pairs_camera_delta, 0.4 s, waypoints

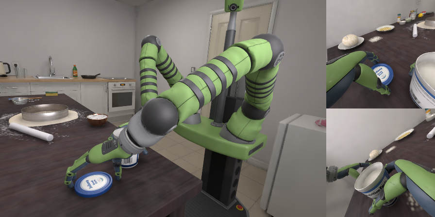R -110 143 567, 22 63 -74, -96 0 -28, 84, tips 15 -10 146, 23 88 144, 6 91 144. L -152 188 470, -17 81 56, 96 1 28, 101, tips 20 -12 150, 24 -127 138, 7 -131 144. Camera 321, 6 -97 -23

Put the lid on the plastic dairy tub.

R: position x=+0 y=+0 z=+0 rotation rx=+0.1 ry=+0.0 rz=-0.1 grip=-16 thumb thumb_x=+1 thumb_y=+8 thumb_z=+2 index index_x=-1 index_y=-10 index_z=-1 middle middle_x=+0 middle_y=-7 middle_z=-1 | L: position x=+0 y=+3 z=+2 rotation rx=-0.1 ry=+0.0 rz=+0.2 grip=-11 thumb thumb_x=+0 thumb_y=-2 thumb_z=+0 index index_x=-1 index_y=+6 index_z=+3 middle middle_x=+0 middle_y=+14 middle_z=+4
